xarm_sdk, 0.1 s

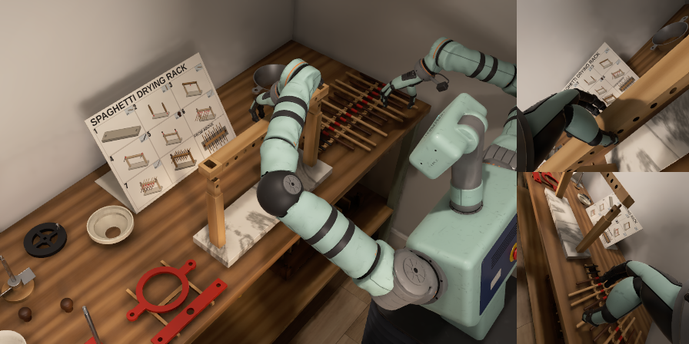R 438 -333 206, 0 0 -100, 87 50 0, 54, tips 13 6 105, 18 73 106, 3 72 105. L 585 70 316, -4 0 -100, -100 -6 4, 35, tips 10 -16 106, 21 -62 105, 3 -64 105. Base. Camera -93 906 1250, 45 -53 -72, -76 -65 1
right.set_servo_cartesian([438.4, -333.4, 205.6, -179.9, -0.2, 119.9])
right.set_gripper_position(570)
right.move_thumb(12.9, 6.0, 104.6)
right.move_index(17.6, 72.8, 105.5)
right.move_middle(3.5, 72.5, 105.0)
left.set_servo_cartesian([585.4, 70.4, 316.2, 177.7, 0.0, -86.4])
left.set_gripper_position(367)
left.move_thumb(9.7, -15.8, 105.9)
left.move_index(20.8, -62.4, 105.2)
left.move_middle(3.1, -64.1, 105.5)
base.move(0.0, 0.0, 0.0)

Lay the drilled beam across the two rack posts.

right.set_servo_cartesian([438.4, -333.6, 205.6, -179.9, -0.1, 119.9])
right.move_thumb(12.9, 5.9, 104.6)
right.move_index(18.0, 73.3, 105.1)
right.move_middle(3.4, 72.8, 105.0)
left.set_servo_cartesian([585.3, 69.1, 305.6, 177.2, 0.0, -85.1])
left.set_gripper_position(214)
left.move_thumb(10.9, -34.9, 102.4)
left.move_index(19.9, -53.8, 103.6)
left.move_middle(3.3, -53.9, 102.6)
base.move(-0.1, 0.0, 0.0)
